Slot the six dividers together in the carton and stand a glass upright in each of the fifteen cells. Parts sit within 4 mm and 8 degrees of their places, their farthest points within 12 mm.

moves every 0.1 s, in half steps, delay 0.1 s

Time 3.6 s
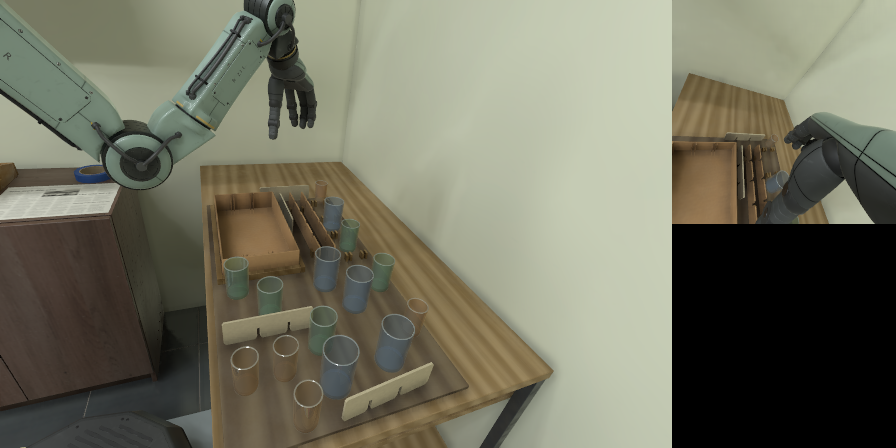C530 R477549454500600500530500595115t519487648i527625649m505626650r484626645e422550388

hold
hold
hold
hold
hold
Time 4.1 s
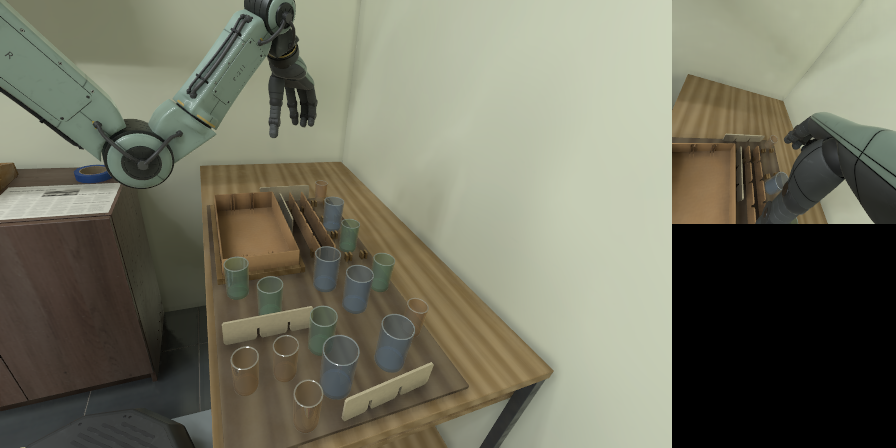C530 R477548454500600500530500595115t519487648i527625649m505626650r484626645e422550388

hold
Ri501500500m501500500r500488501
Ri502500500m502500500r500451492
Ri503500500m502500500r501431465
Rm502500500r503443438
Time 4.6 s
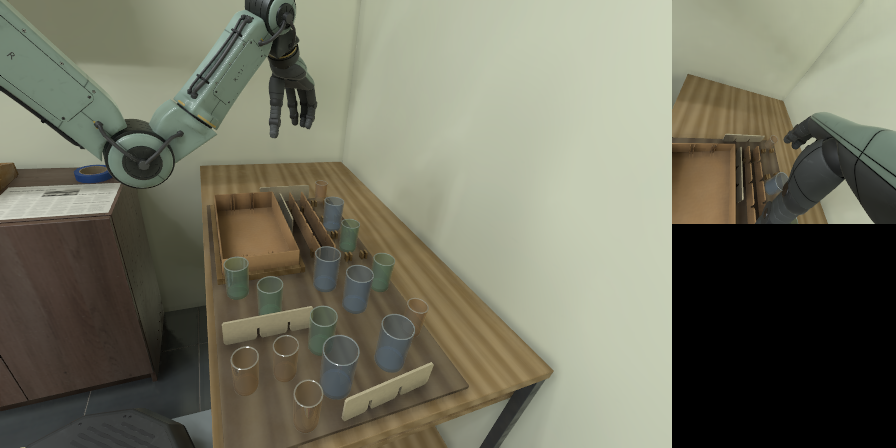C530 R477548454500600500530500595115t519487648i529625649m507626650r485574634e422550388

Rr502474447
hold
Rr501500492
Ri500499500
R502502500t500504501i500494501m500496500
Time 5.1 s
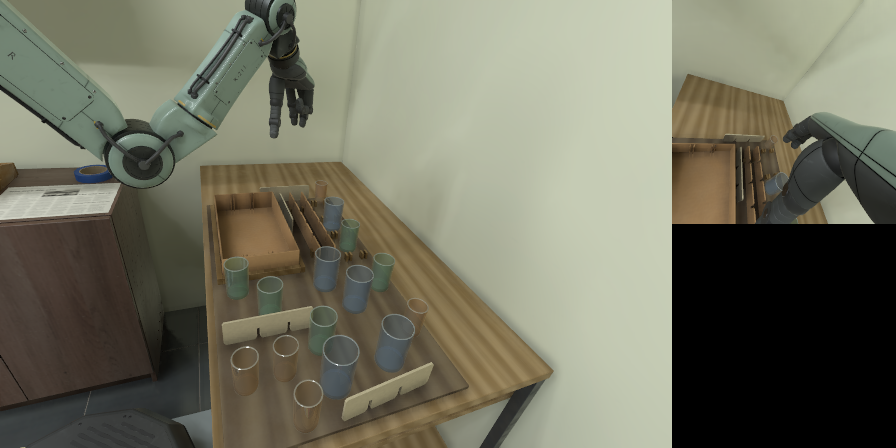C530 R477548454500600500530500595115t519487647i530624649m508626650r487548580e422550388

R504506500500502500500t500507501i500491501m500493500
R504510500500506500500t500509501i500489500m500490500
R504512500500506498500t500510500i500490500m500490500
R508516499500508498500t500510500i500490500m500489500
R510522499498512498500t500510500i500490500m500489500
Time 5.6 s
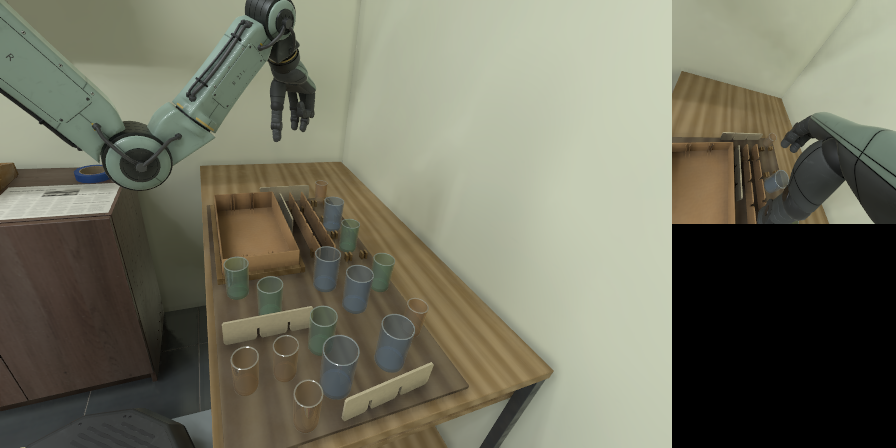C530 R479551454501600500535500594090t520501649i530608650m508612650r487548580e420552388

R512530499498514498500t500510500i500490500m500489500
R514532497500514498500t500511500i500490500m500490500
R518534497500516496500t500511500i500489500m500490500
R520540496498518496500t500510500i500489500m500490500
R518544499498520496500t500510500i500489500m500489500
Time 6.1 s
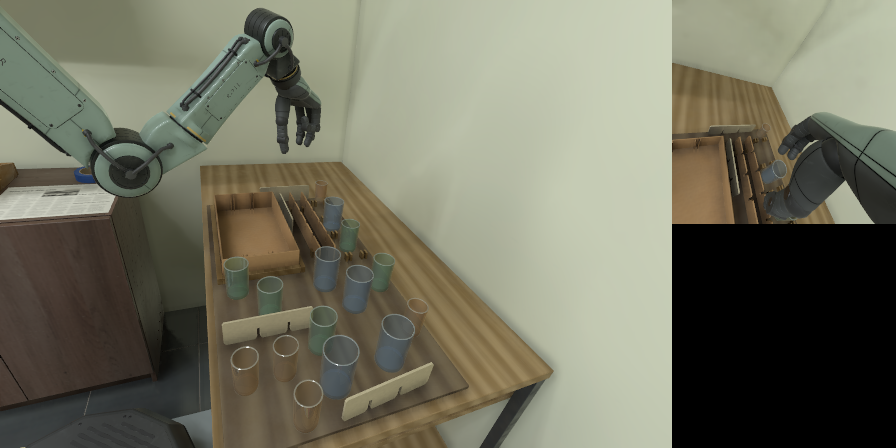C530 R483561453502600498548501588056t520517649i530591650m508594650r487548580e416555385

R520542498498520496500t500509500i500489500m500489500
R520542498498520496500t500510500i500489500m500489500
R520542498498520496500t500510500i500490500m500489500
R520542498498520496500t500510500m500489500
R520544498498520496500t500511500i500495500m500495500
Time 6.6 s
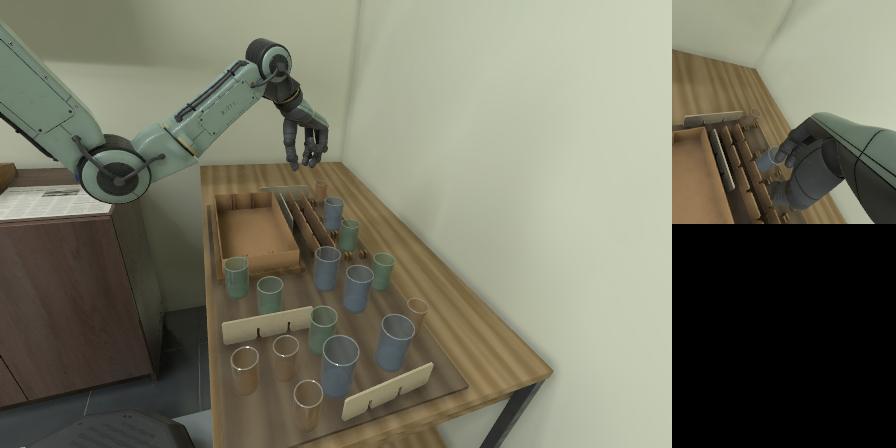C530 R489572452504600495564501577024t520532649i530575650m508576650r487548580e411557384

R520544498498520498500t500504500m500495500
R520542498498520498500t500504500
R520542498498520496500t500503499i500497499m500497499r500500499
R520542498498520496500t501511497i500494498m500495498r500500497
R520542498498520496500t500501500i500499500m500499500r499500500
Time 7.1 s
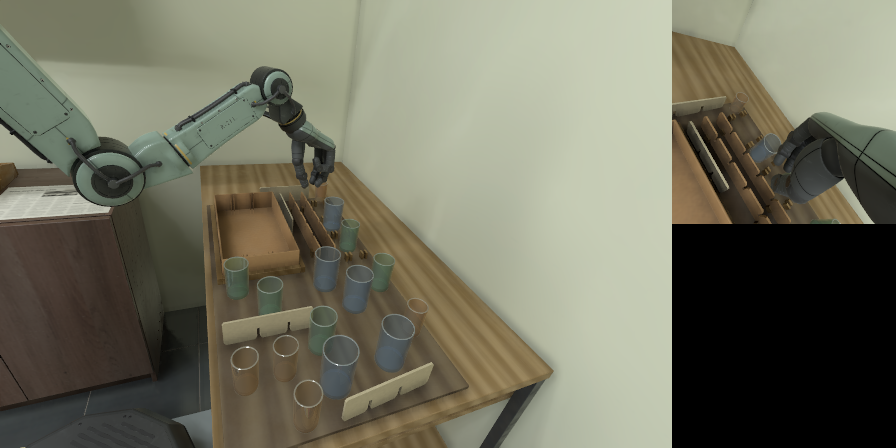C530 R495584452505600492578502563009t520542648i530569649m508570649r487548579e409558384

R520542498498520498500t499499501i500502501m500501501r500500501
R518542499498518498500
R518540499496518496500
R518540499496518498500
R516536499498516498500
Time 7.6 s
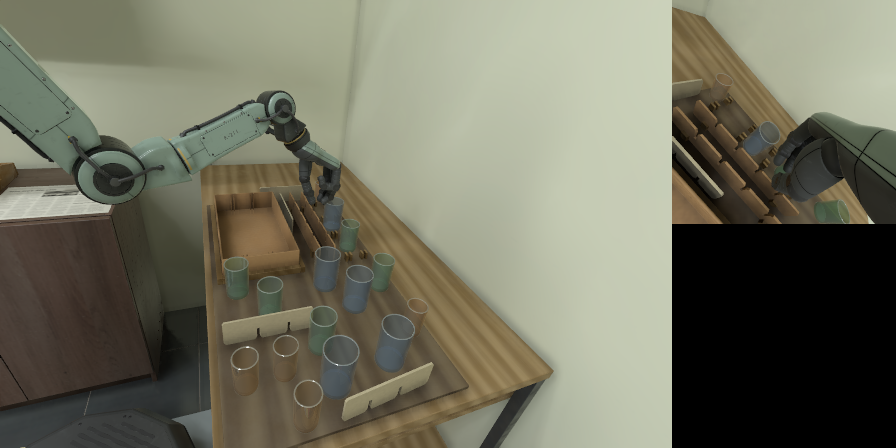C530 R500596451504599487588503548011t519541649i530571650m508571650r487548580e409557386

R514532499498514498500
R512530499498512498500
R512526499500510498500
R508522499500508498500
R506518500500506498500
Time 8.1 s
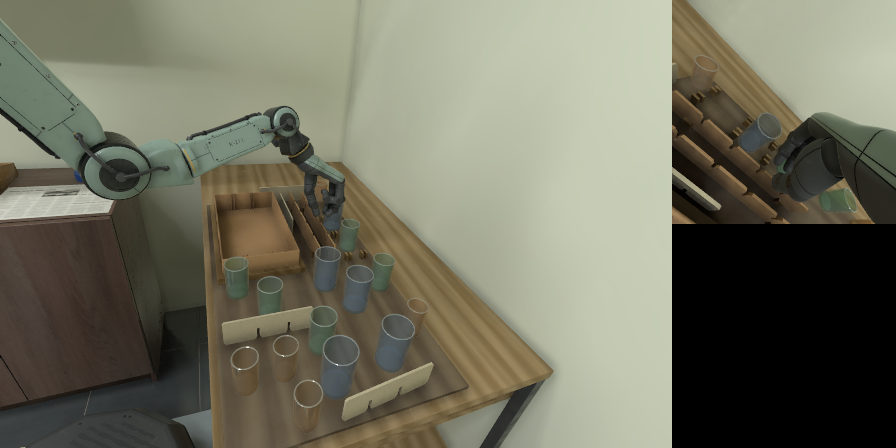C530 R503604451504599486593502538011t519541649i530571650m508571650r487548580e410556387

R504516500500504500500
R504510498
R502506500498502500500
R502504500
R500502500
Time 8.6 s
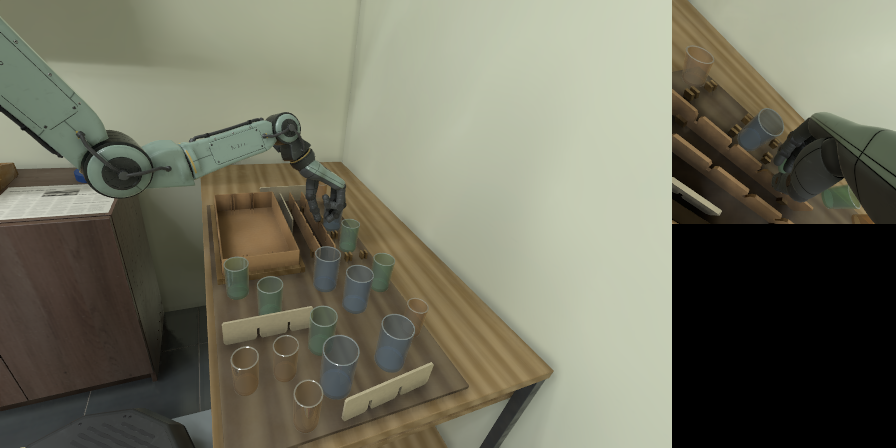C530 R504607450503599485594503535011t519541649i530571650m508571650r487548580e411556388

R500502500
hold
hold
R500508498
R498518498502500500500
R498526496
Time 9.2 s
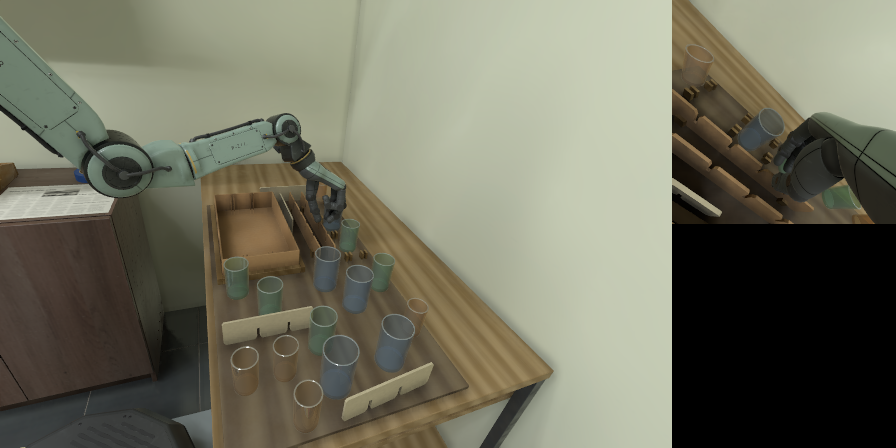C530 R504608450503599485594502535011t519541649i530571650m508571650r487548580e411556388

R498528498
R500524500500500498500
R500520500
R500514500
R498508498
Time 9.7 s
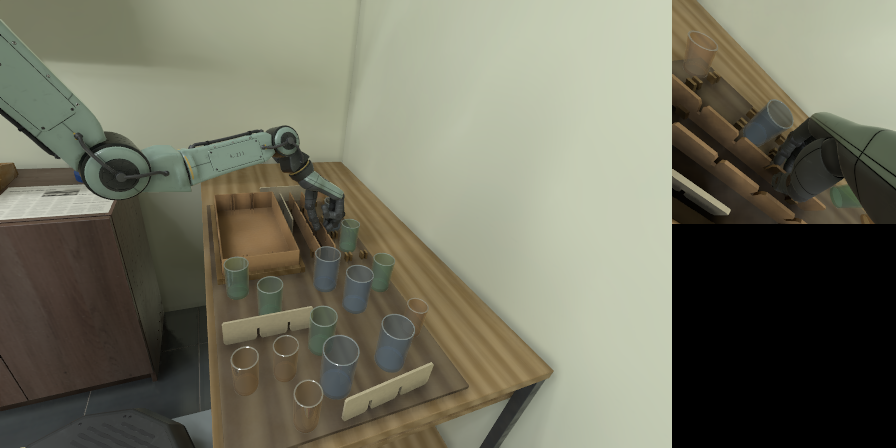C530 R504615450504599485594502535011t519541649i530571650m508571650r487548580e410557387

hold
R500500500
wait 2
Rt500503500i500497500m500498500
Rt500506500i500494500m500495500
Ri500494500m500495500
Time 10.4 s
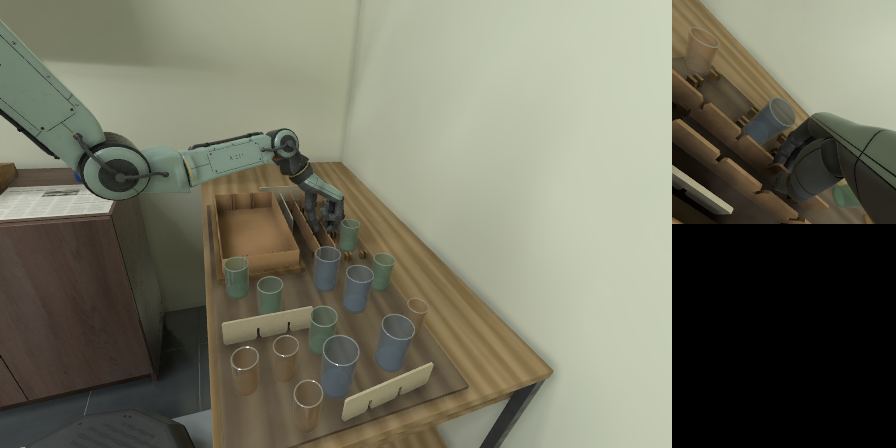C530 R504615450504599485594502535008t519543649i530569650m508570650r487548580e410557387

Rt500505500i500493500m500494500
Rt500501499i500498499m500499499
Rt501507497i499496498m500498498r500500499
Rt501514495i499495497m500496497r500500496
Rt502517494i498492497m500494497
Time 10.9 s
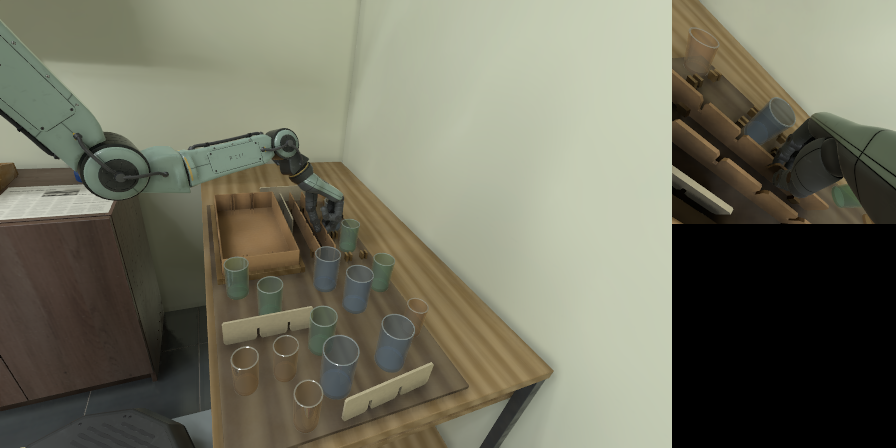C530 R504615450504599485594502535000t519546648i531565650m508566649r487548579e410557387

Rt502515495r500500496
Rr500500497
Rr500500497
Rr500500497
R500498500r500501497
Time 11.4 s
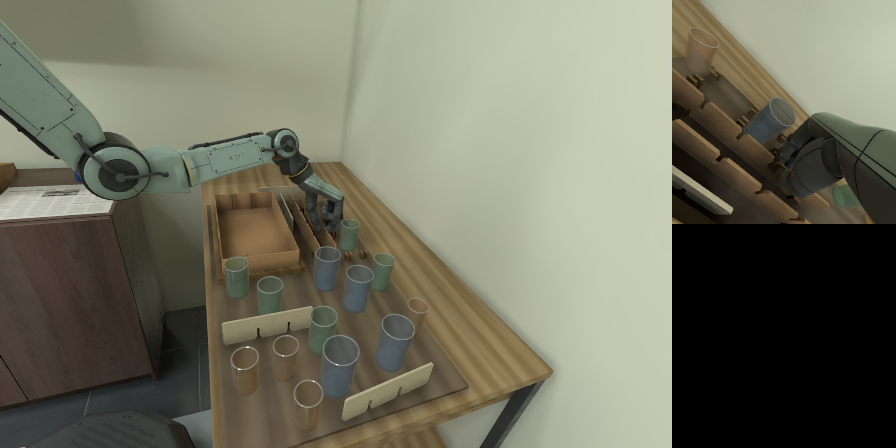C530 R504615450504599486594502535000t520547648i530565650m509566649r487548573e410557387

R500490500r500501497
R500478500
R500466500502500502500r500501497
R500454500
R500446500
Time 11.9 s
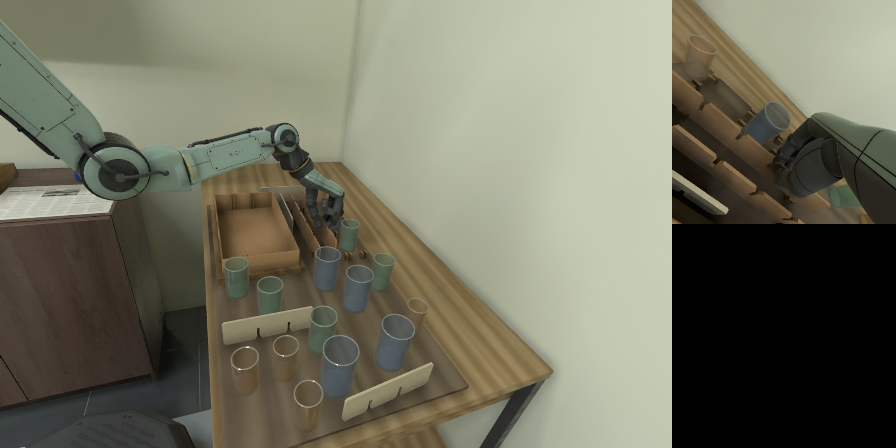C530 R504610450503599486594502535000t520547648i530565650m509566649r487550568e410557387

R500446500r499502499
R500458500
R500472500
R500484500
R500492500
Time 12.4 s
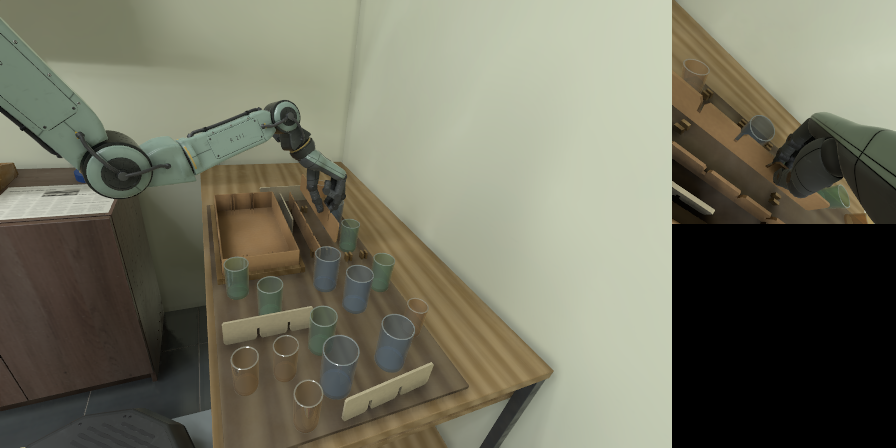C530 R504599450503599487594502535000t520547648i530565650m509566649r486552567e411556388

R500494500
hold
hold
hold
R494492498
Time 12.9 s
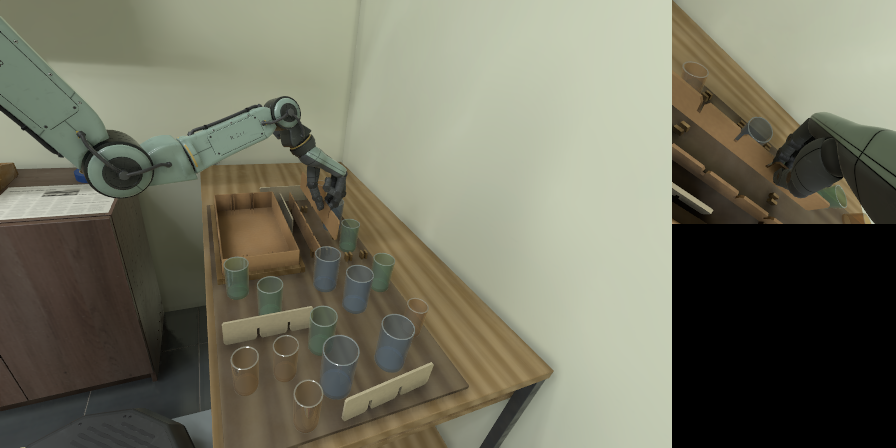C530 R504598450503599486594502535000t520547648i530565650m509566649r486552567e411556388

R481484493
R461484485500500498500
R438486477500500496500
R415490469
R401492464500500496500
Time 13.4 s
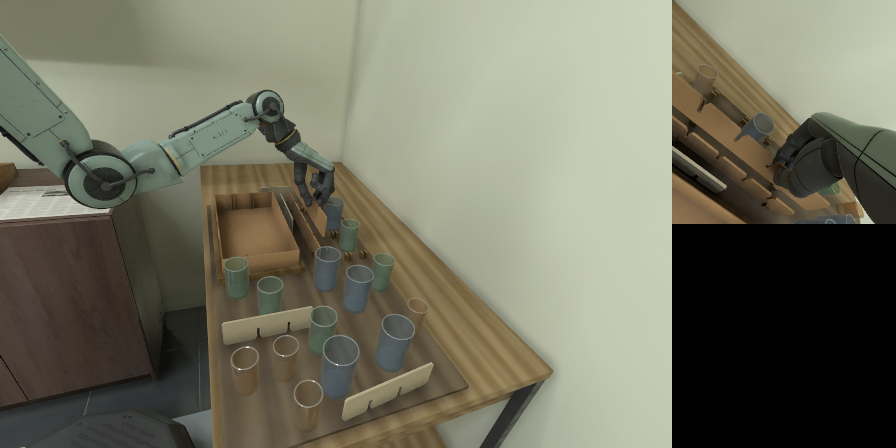C530 R491594445506599487594499535000t520547648i530565650m509566649r486552567e401562382

R395496462498502496500
R394496460498502496500
R397496462
R401498464498500498500
R415502469498500498500
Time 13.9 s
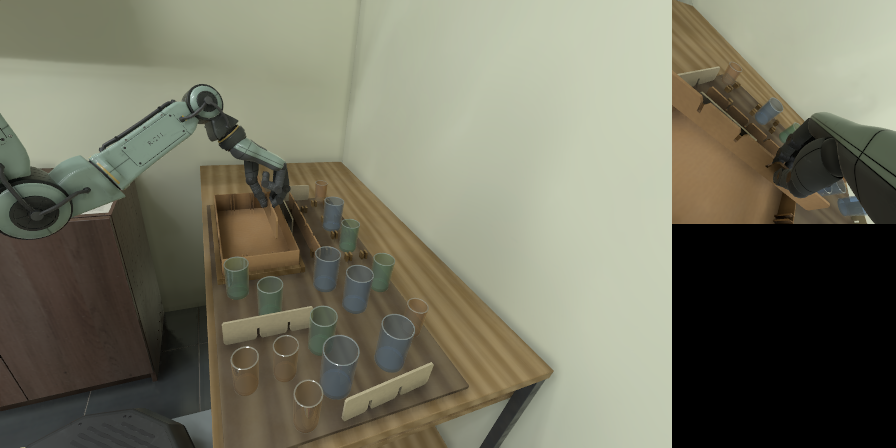C530 R463592435510599486594495535000t520547648i530565650m509566649r486552567e381569366

R432506475
R453508484500500500500
R471510490
R486510495
R494510498
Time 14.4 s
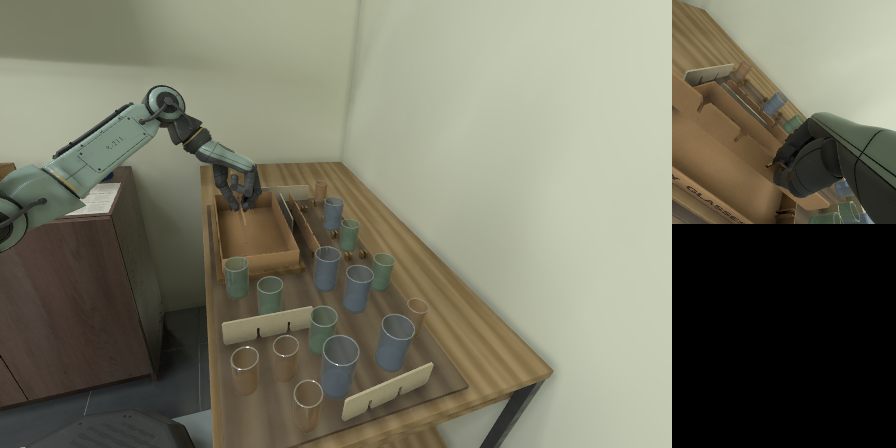C530 R451594431511598486594494535000t520547648i530565650m509566649r486552567e374569357

hold
R500502500
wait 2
R500506498
R500512498
R500514498500502500500
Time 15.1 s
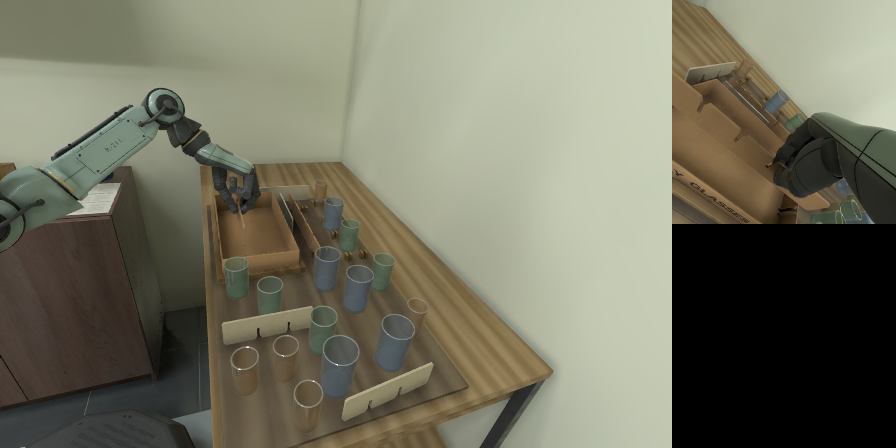C530 R451596430511598486594495535000t520547648i530565650m509566649r486552567e373569356

R502514498
R500514498
R500516500
R500514500
R500512500
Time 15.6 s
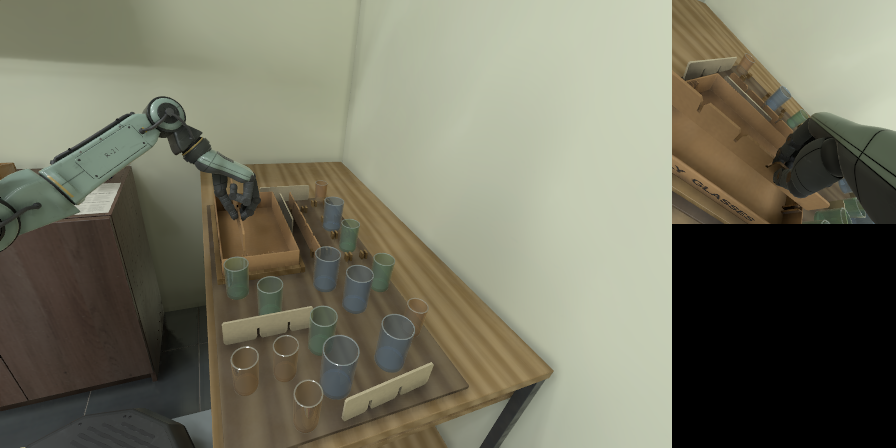C530 R451600430511598486594495534000t520547648i530565650m509566649r486552567e373569355

R498506502
R498504504
R498504502502500500500
R500506500
R502508498504500502500
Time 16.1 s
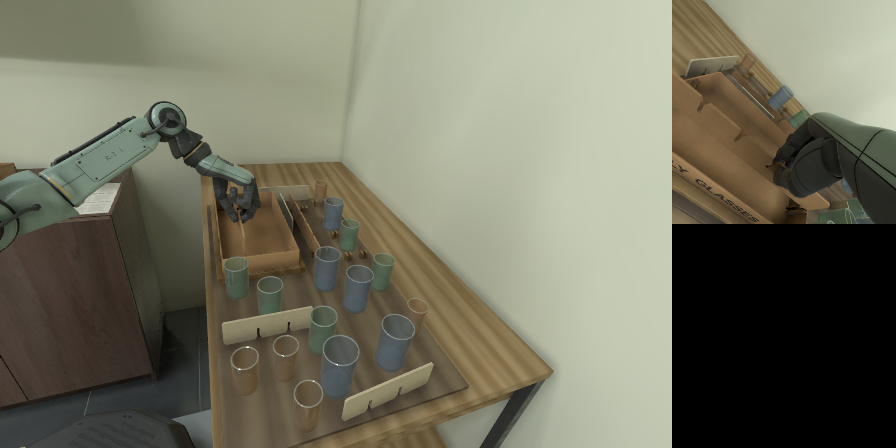C530 R451602431511599487594494534000t520547648i530565650m509566649r486552567e372569354

R502508498
R500510498
R500508500
R500504500
hold
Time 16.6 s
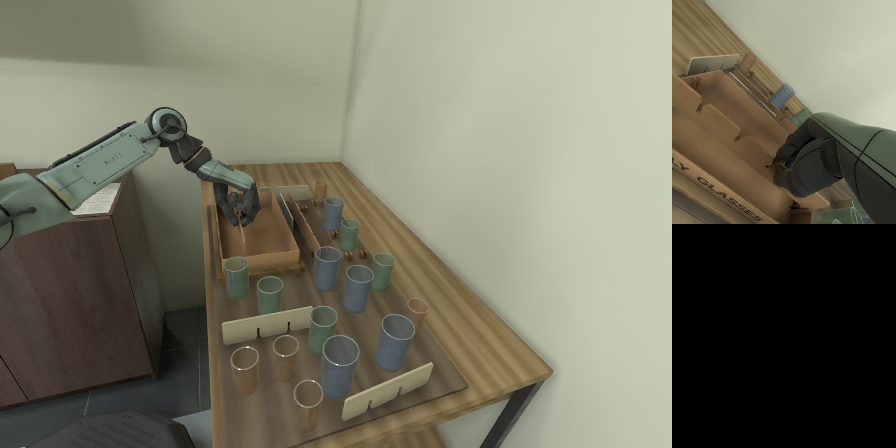C530 R451604430510599488594495534000t519547648i530565650m509566649r486552567e371569354

R500500500
hold
R500502500
R500508500
R498518500
R498532500
R500540500
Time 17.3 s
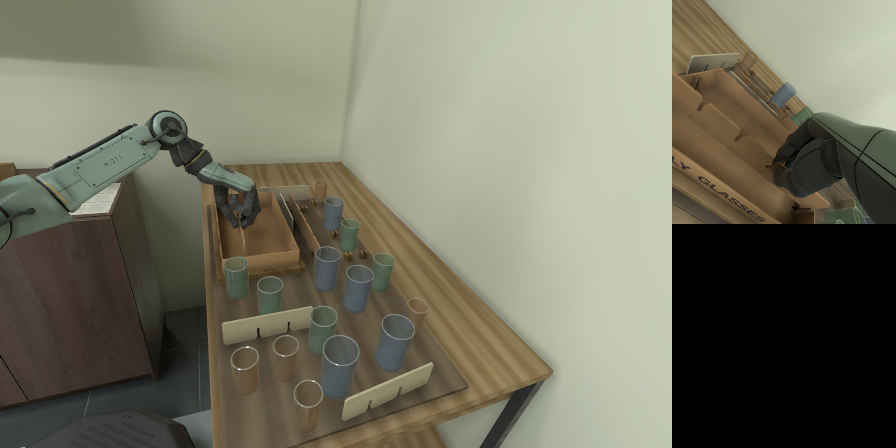C530 R451607430510599488594495534000t519547648i530565650m509566649r486552567e371569353

R500536500
R500528500502500500500
R500518500
R500508498
hold
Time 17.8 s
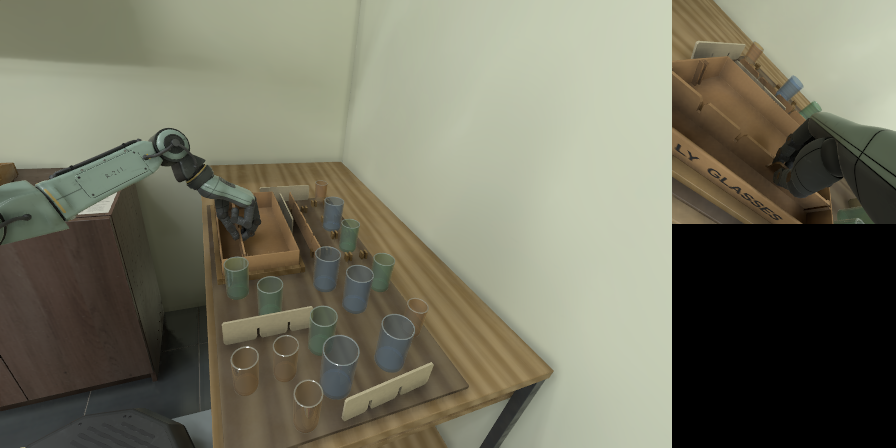C530 R451615430510599489594494534000t519547648i530565650m509566649r486552567e370569352

R500502500
hold
hold
R500502500500498500500t502510497i499494498m499496499
R500502500500496500500t501504499i500498499m500499499
Rt500499500i500501500m500501500
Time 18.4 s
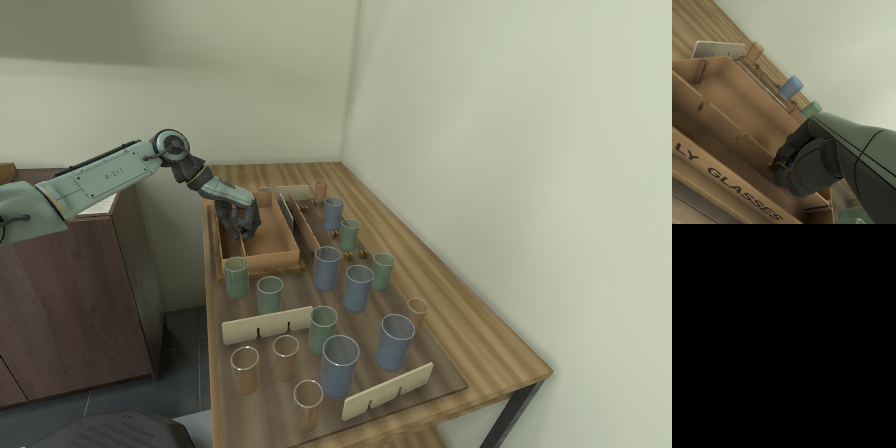C530 R451615430510599489594494535000t519547648i531565650m508566650r486552567e370569351

R500502500500498500500
R500502500500496500500t500499500m500501500
R500498500t500499500i500501500m500501500
R500490500t500497500i500503500m500503500
R500478500t500493500i500510500m500506500r500498503
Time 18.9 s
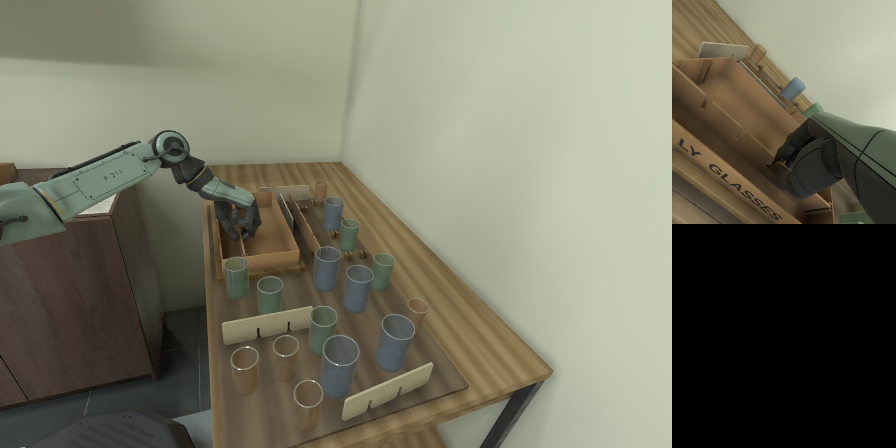C530 R451615430510599489593494537004t519544649i531567650m509568649r486552567e370569351

R500460500t500494500i500507499r500499506
R504446502m500504500r500499506
R521442508502500502500r500499507
R541448515504500502500r500499506
R566468523506500502500i500499500r501498505
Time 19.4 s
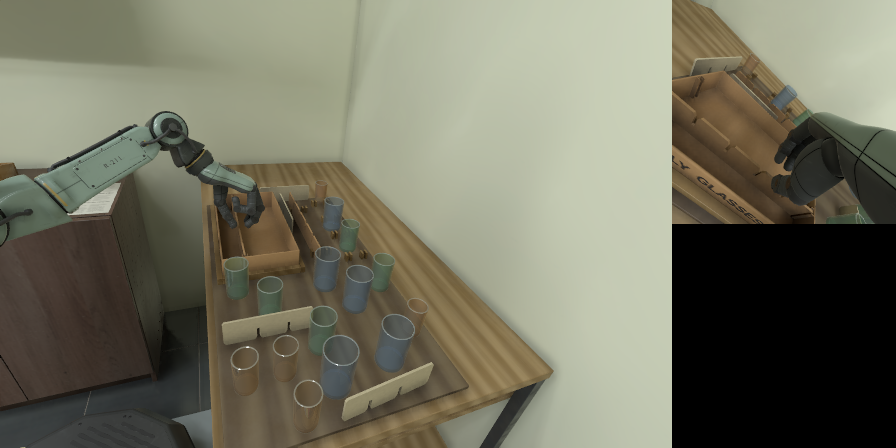C530 R454602431510599491593494537017t519538648i531575649m509574649r486550576e373569356

R585492531506500502500
R595506534508502501500
R597512534508502501500
R593514533508500499500
R587514529510500499500
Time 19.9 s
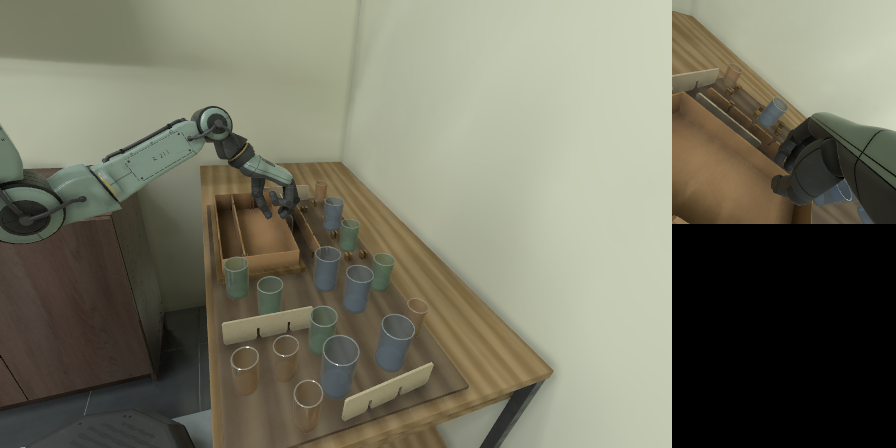C530 R478601440508600497593494536017t519538648i531574649m509574649r487548579e389567370

R570516524508500499500
R554516520506500500500
R535516513
R521514508
R508512503502502498500
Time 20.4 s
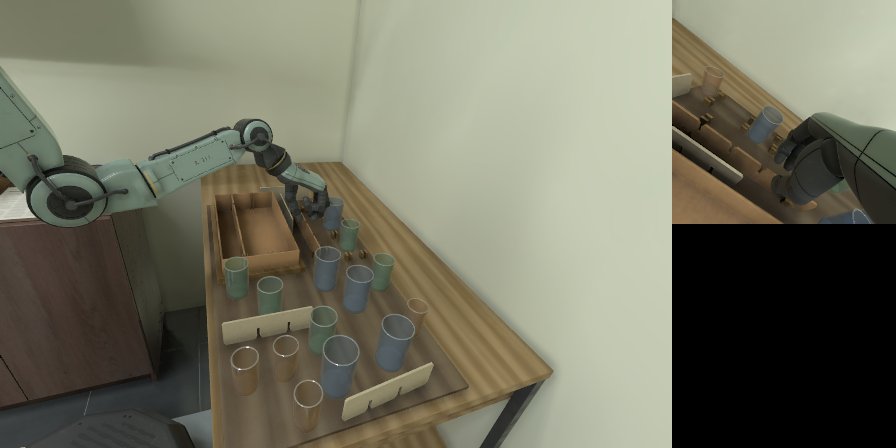C530 R494605446507600502593493536017t519538648i531574649m509574649r487548579e398564376

R502508502
hold
hold
R500500500
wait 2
R500508500
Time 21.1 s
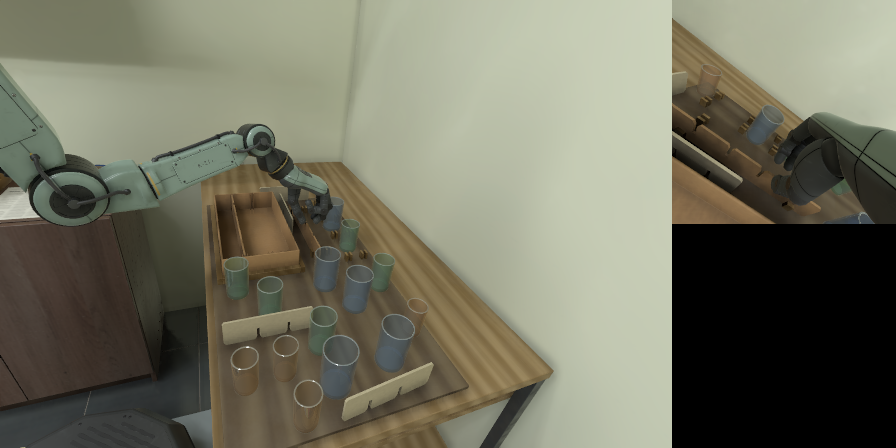C530 R494607446508600503593492535017t519538648i531574649m509574649r487548579e397564375

R500518500
R500526500
R500528500
R500526500
R498522500
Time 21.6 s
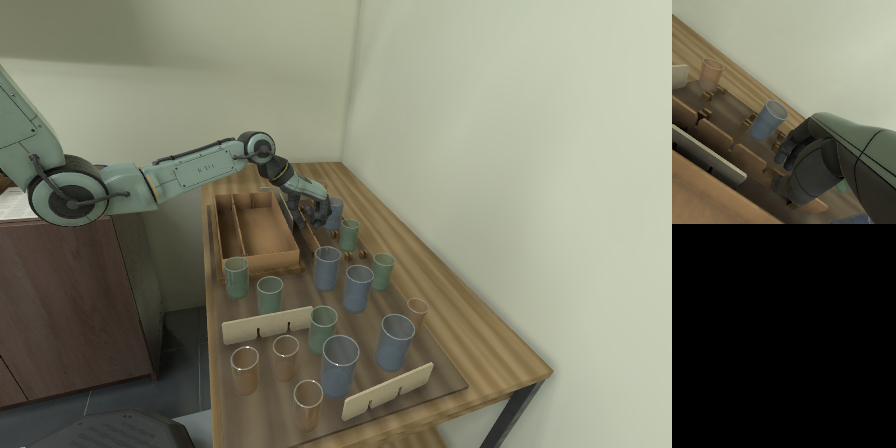C530 R494613446508600503593492535017t519538648i531574649m509574649r487548579e397564375

R498514500
hold
R500502500
hold
hold
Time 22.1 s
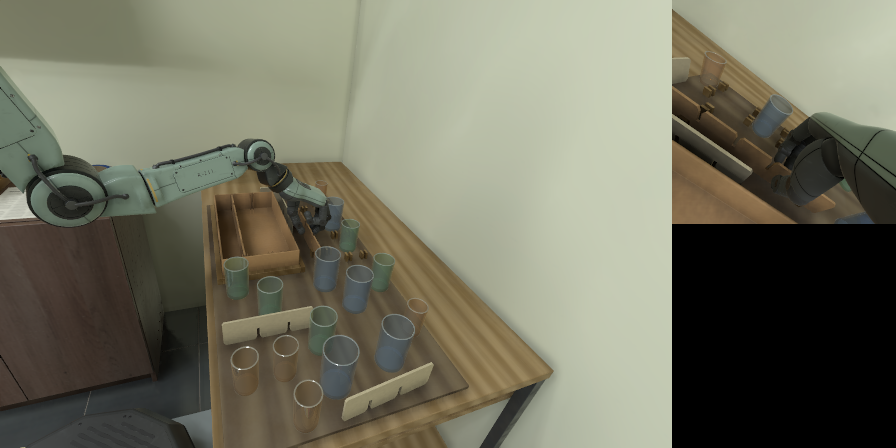C530 R494615446508600503593492535017t519538648i531574649m509574649r487548579e397564375

hold
Rt500503500i500498500m500497500
Rt500504500i500497500m500496500
Rt500504500i500497500m500496500
Rt500504500i500497500m500496500
Rt500504500i500497500m500496500
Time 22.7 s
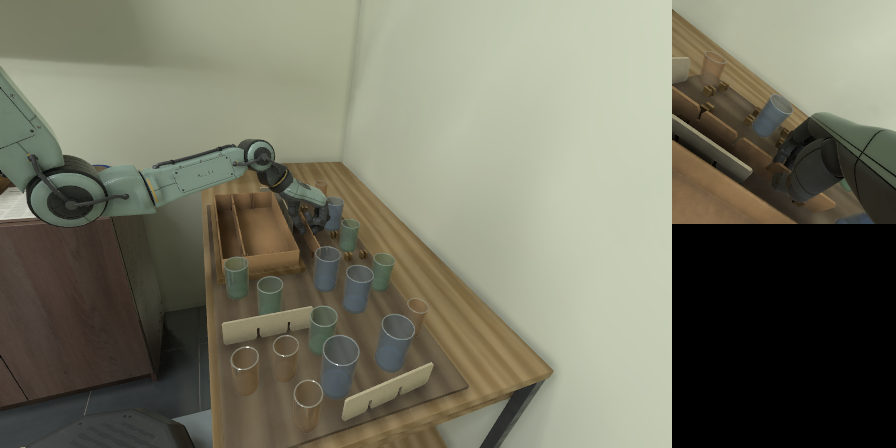C530 R494615446508600503593492535008t519543649i531570649m509569649r487548579e397564375

Rt500504500i500496500m500496500
Rt500504500i500496500m500495500
Rt500499500i500496500m500498500
Rt500499500i500496500m499501500
Rt500504499i499500500m499498499
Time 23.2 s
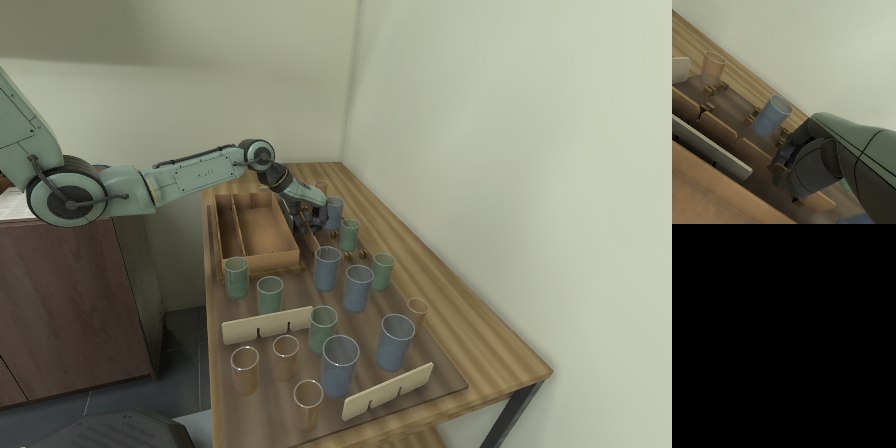C530 R494615446508600503593492535002t519544649i531565650m508566650r487548579e397564375

Rt501511497i499499499m499495498r500500498
Rt502516495i499496498m500493497r500500496
Rt502516494i499493497m500492496
Rt501515495r500500496
Rr500500497
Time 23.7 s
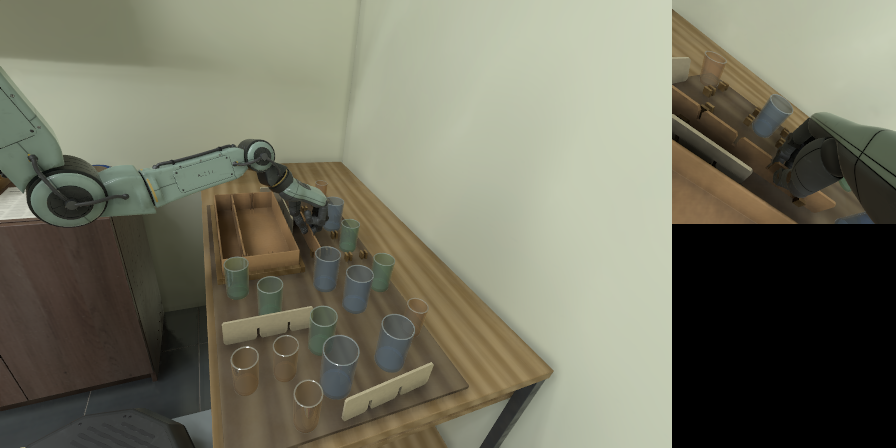C530 R494615446508600503593492535000t520547648i531565649m509565650r487548575e397564375

Rr500500497
Rr500501497
hold
Ri499494498r500501497
hold
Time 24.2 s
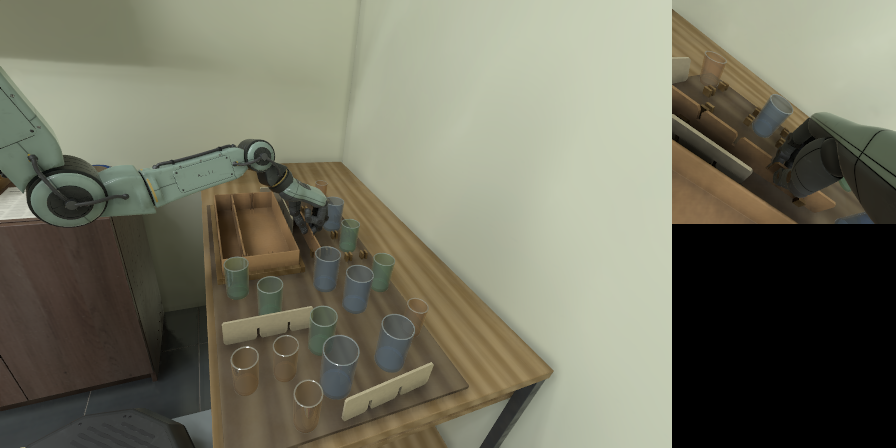C530 R494615446508600503593492535000t520547648i531565649m509565650r487549570e397564375

Rr499501498
hold
R500494500r500502499
R500486500
R500472500502498502500
R500460498
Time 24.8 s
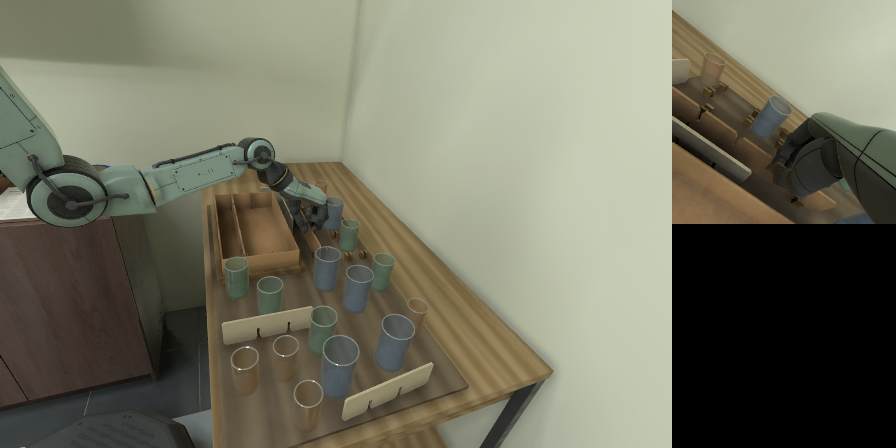C530 R494613446508600503593492535000t520547648i531565650m509565650r487552568e397564375

R500450498
R500446500
R500450500
R500464500
R500478500
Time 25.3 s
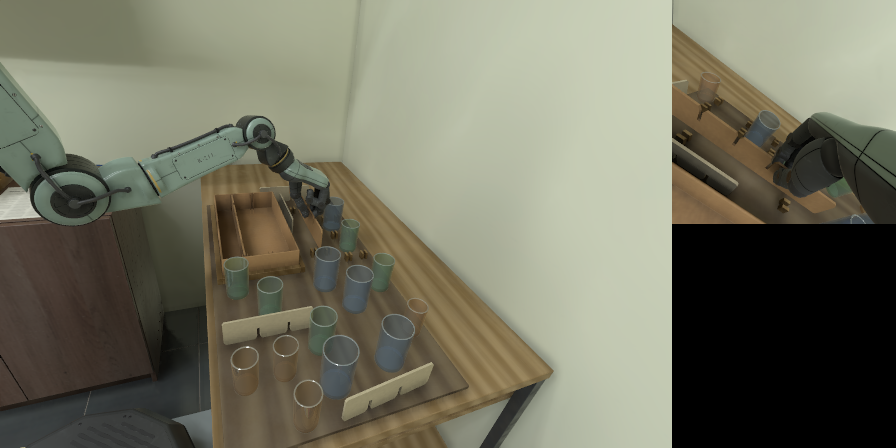C530 R494600446507600504593492536000t520547648i531565650m509565650r487552568e398564376

R500488500
R500494500
hold
R500498500
hold
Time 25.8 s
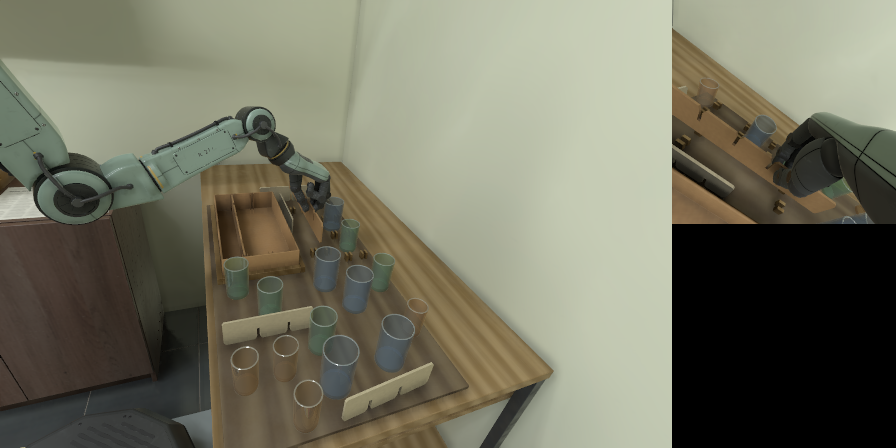C530 R494598446507600504593492536000t520547648i531565650m509565650r487552568e399564376

hold
hold
R494492498
R484484495
R463482487498502498500
R440482479
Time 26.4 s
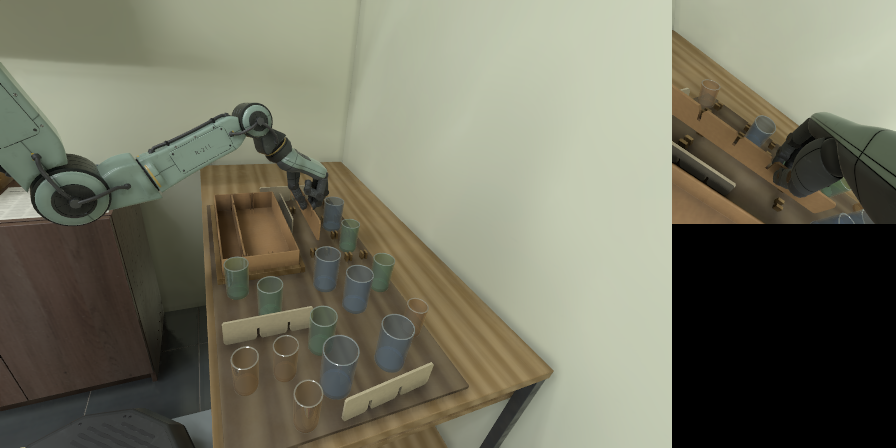C530 R490595445508600503593492535000t520547648i531565650m509565650r487552568e396565375

R419486470496500498500
R409488467
R417494471496500498500t502514495m498491496
R434500475
R455508484
